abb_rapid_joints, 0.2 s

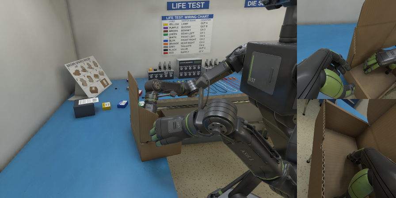R joints 51 15 -40 74 63 -76 -37, 553 -30 916, 1 2 -100, 32 95 2, 96, tips 16 -8 123, 21 106 124, 4 106 125, -13 107 122, -27 103 103. L joints 30 22 2 107 59 -89 32, 513 172 1051, -5 -70 -71, -100 7 0, 30, tips 15 -24 124, 21 -69 125, 4 -69 125, -13 -69 121, -27 -72 109. Torso joints 463. Base. Camera 589 655 1365, -4 -93 -38, -100 6 -4
T_ROB_R: MoveAbsJ [50.5,14.5,-40.4,74.4,63.1,-76.3,-36.7], vmax, fine, tool0;
T_ROB_R: g_MoveTo 96.0;
T_ROB_R: Set_thumb [15.9,-8.0,122.6];
T_ROB_R: Set_index [20.8,105.7,124.2];
T_ROB_R: Set_middle [4.0,106.3,125.2];
T_ROB_R: Set_ring [-12.6,106.8,121.7];
T_ROB_R: Set_little [-27.5,103.0,103.0];
T_ROB_L: MoveAbsJ [30.4,22.4,2.4,107.0,59.2,-89.2,32.4], vmax, fine, tool0;
T_ROB_L: g_MoveTo 29.9;
T_ROB_L: Set_thumb [14.6,-24.2,124.1];
T_ROB_L: Set_index [21.3,-68.9,125.2];
T_ROB_L: Set_middle [3.7,-69.3,124.8];
T_ROB_L: Set_ring [-12.6,-69.2,121.0];
T_ROB_L: Set_little [-27.3,-71.8,109.2];
Set_torso [462.7];
Set_base [0.0,0.0,0.0];

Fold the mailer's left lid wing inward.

T_ROB_R: MoveAbsJ [50.7,13.9,-41.6,72.6,62.2,-77.1,-36.4], vmax, fine, tool0;
T_ROB_R: g_MoveTo 95.6;
T_ROB_R: Set_thumb [16.5,-7.9,122.7];
T_ROB_R: Set_index [21.1,106.3,124.1];
T_ROB_R: Set_middle [3.1,108.5,126.4];
T_ROB_R: Set_ring [-12.5,106.4,121.5];
T_ROB_R: Set_little [-27.8,104.2,102.0];
T_ROB_L: MoveAbsJ [30.5,22.3,2.3,106.7,59.2,-89.2,32.3], vmax, fine, tool0;
T_ROB_L: g_MoveTo 30.5;
T_ROB_L: Set_thumb [14.7,-24.1,124.1];
T_ROB_L: Set_index [21.2,-69.0,126.0];
T_ROB_L: Set_middle [3.7,-68.8,125.0];
T_ROB_L: Set_ring [-12.6,-69.0,121.0];
T_ROB_L: Set_little [-27.3,-71.7,109.2];
Set_base [0.0,0.1,0.0];
